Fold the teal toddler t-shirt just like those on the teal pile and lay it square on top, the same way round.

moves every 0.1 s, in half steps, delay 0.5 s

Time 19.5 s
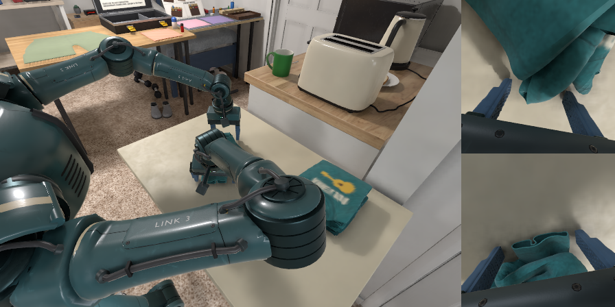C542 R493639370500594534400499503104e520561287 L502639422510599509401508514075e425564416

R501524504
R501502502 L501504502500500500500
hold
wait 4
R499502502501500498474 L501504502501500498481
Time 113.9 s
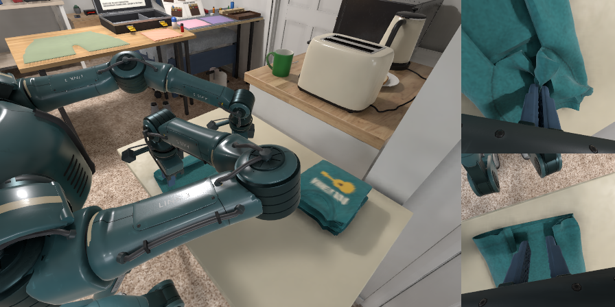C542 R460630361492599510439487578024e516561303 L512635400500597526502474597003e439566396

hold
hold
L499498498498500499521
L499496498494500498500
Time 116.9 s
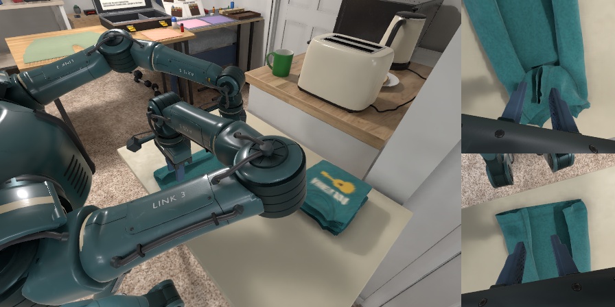C542 R470621360495600505435493576045e517557297 L501619390500600506483494598041e429553407

R566462502497492497500 L450466523496482501500
R566462502497492497500 L449466525498484499500
R565462499497490497500 L449466525498484499500
R564462501497490495500 L450464523496482501500
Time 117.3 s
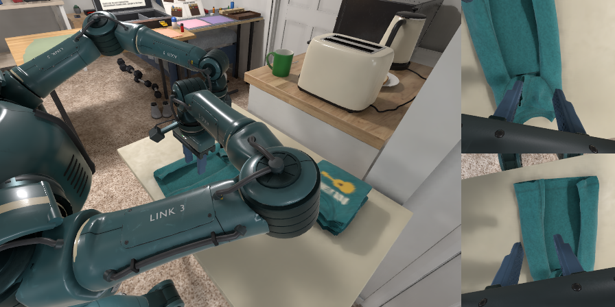C542 R484613360497600504429495571045e518555290 L490611396500600504470496595045e419547415

R566462502499490496500 L449464525496482501500
R562466503499490498500 L452468524498484499500
R537478500 L469480514
R513492499
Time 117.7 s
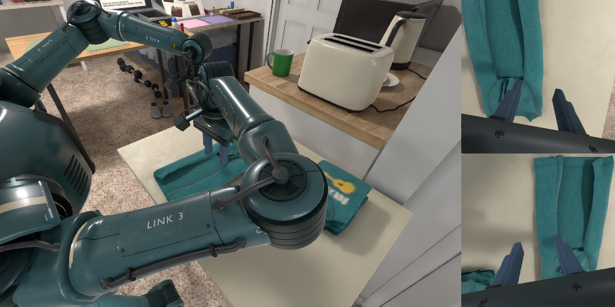C542 R498605360498600501425498566045e518554287 L480604401500600502458498591045e408542422

L500500500499500502500
hold
B501500500
B509496500
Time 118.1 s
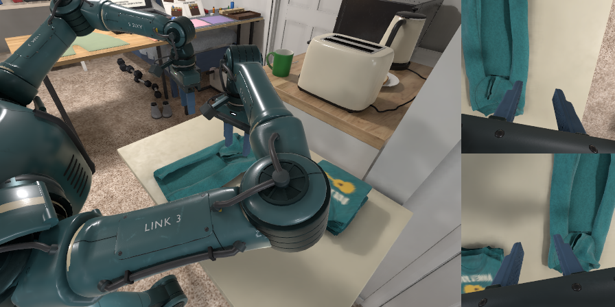C542 R509598360500600500421500561045e518553286 L471598406500600500449500586045e397539426

B523491500
B535486500
B538485499
B530488499
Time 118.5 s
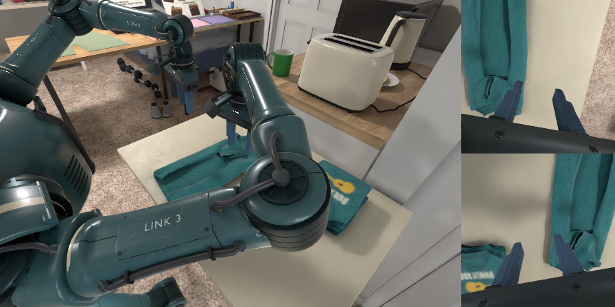C542 R510598360500600500421500561045e518553286 L471598406500600500449500586045e398540426

B515494500
hold
hold
hold
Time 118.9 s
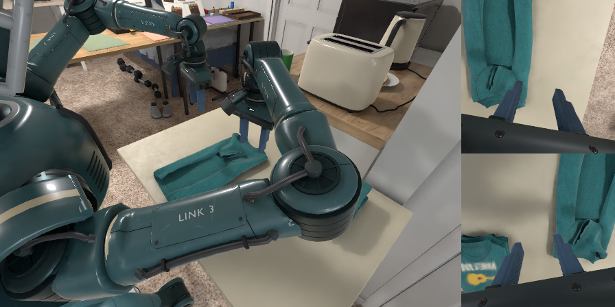C542 R522598365500600500421500561045e530553290 L484598410499600500449500586045e410540430

L502500501
hold
hold
hold
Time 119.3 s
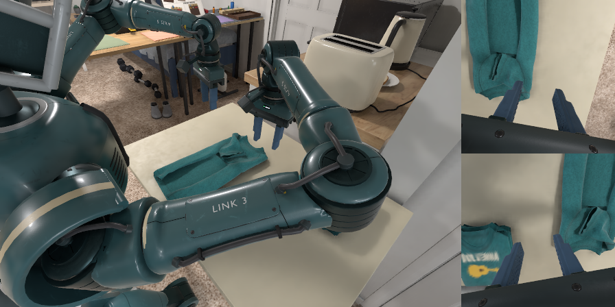C542 R526598366500600500421500561045e534553292 L487598412500600500449500586045e414540432

R502506507499516502497 L504506507498486501497
R505512512501532504500 L507514512496472501500
R508516517500538506500 L508518515494464500500
R508516515500536506500 L508518515494464500500
R506514514500536506500 L508516517494464500500
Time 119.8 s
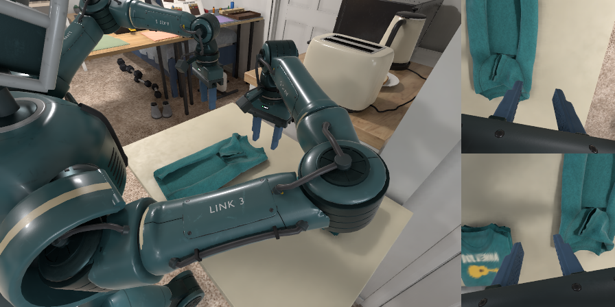C542 R526598366500600500421500561045e534553292 L487598412500600500449500586045e414540432

R506514514500538506500 L508516515494466500500
R506514516500538506500 L508516515494466500500
R508514517500538506500 L508518515495466503500e504506501
R508514517500538506500 L508516515495466503500e504502499
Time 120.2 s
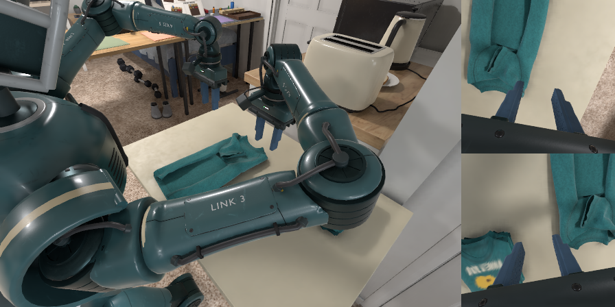C542 R527600369496600501438497579042e534554294 L489601414499600496430503572042e415542432

R508516517500538506500 L508516515494466500500e502504501
R506516514500536506500 L508516515494464500500
R508514515500536506500e498500506 L510516515494464500500
R508514517500538506500 L510516515496466501500
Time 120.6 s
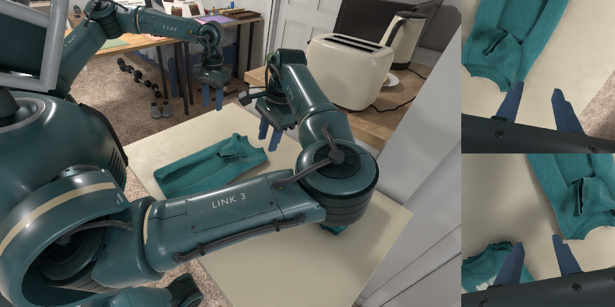C542 R529603372492600502463495593042e534556296 L491604418500600491414505551042e416544433

R508512517501538504500 L508518515496466501500
R506514516501538504500 L508516515494466500500
R508514517500538506500 L510516515494466500500
R508516517500536506500 L510516517494466500500
